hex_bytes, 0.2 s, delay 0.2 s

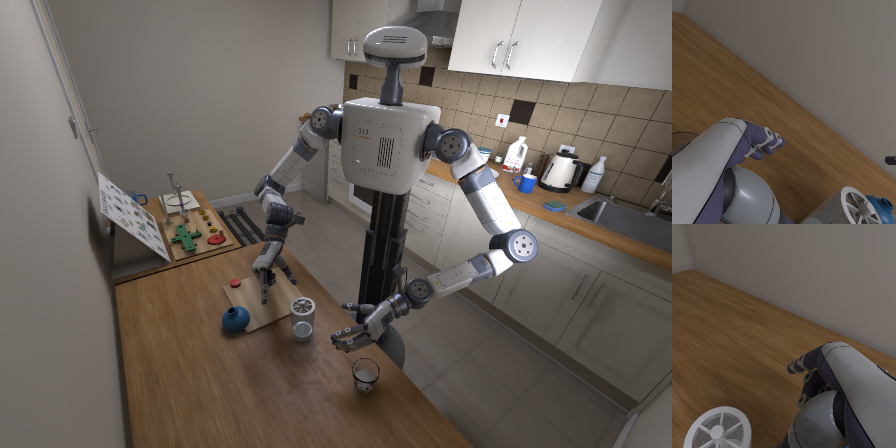R -130 597 647, 37 86 -36, -61 -7 -79, 69, tips 15 -10 124, 15 104 124, 6 44 74, -10 40 65, -22 40 58. L 45 634 574, -90 36 24, 24 -3 97, 96, tips 15 9 124, 21 -103 125, 4 -104 125, -12 -104 121, -28 -102 103. Camera 1620, 2 50 87, 100 -5 0

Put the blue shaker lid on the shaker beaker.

6C78867908D776368446E80080080080080080080080080080080C8028027F480678682A8CC75B870856000800800800800800800800800800800800800800800800
